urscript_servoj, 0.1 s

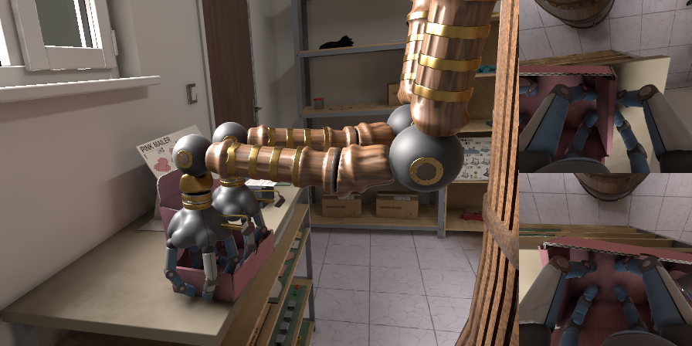R joints -78 9 59 92 -8 -94 -28, 538 -20 23, 5 1 -100, 68 73 4, 51, tips 0 -35 179, 36 0 179, 0 36 179, -36 0 179. L joints -83 12 79 94 -13 -94 -48, 559 128 21, 4 3 -100, -64 77 0, 41, tips 0 28 176, 33 0 177, 1 -33 179, -26 0 176. Torso joints 578. Base. Camera 202 806 454, 29 -92 -25, -96 -28 -8
servoj([-1.3670, 0.1494, 1.0246, 1.6131, -0.1366, -1.6399, -0.4924]) # right
rq_move(188) # right
set_thumb([0.000, -0.035, 0.179]) # right
set_index([0.036, 0.000, 0.179]) # right
set_middle([0.000, 0.036, 0.179]) # right
set_ring([-0.036, 0.000, 0.179]) # right
servoj([-1.4460, 0.2047, 1.3810, 1.6412, -0.2312, -1.6382, -0.8372]) # left
rq_move(201) # left
set_thumb([0.000, 0.028, 0.176]) # left
set_index([0.033, 0.000, 0.177]) # left
set_middle([0.001, -0.033, 0.179]) # left
set_ring([-0.026, 0.000, 0.176]) # left
set_torso([0.578])
set_base([0.000, 0.000, 0.0000])

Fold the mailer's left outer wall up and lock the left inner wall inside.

servoj([-1.3762, 0.1354, 1.0241, 1.6062, -0.1275, -1.6128, -0.4812]) # right
rq_move(184) # right
set_thumb([0.000, -0.038, 0.181]) # right
set_index([0.037, -0.004, 0.180]) # right
set_middle([0.000, 0.036, 0.178]) # right
servoj([-1.4397, 0.2000, 1.3790, 1.6336, -0.2414, -1.6277, -0.8391]) # left
rq_move(223) # left
set_thumb([0.000, 0.024, 0.175]) # left
set_index([0.021, 0.000, 0.174]) # left
set_middle([0.000, -0.019, 0.173]) # left
set_ring([-0.021, 0.000, 0.174]) # left
set_torso([0.577])
set_base([0.000, 0.000, 0.0005])
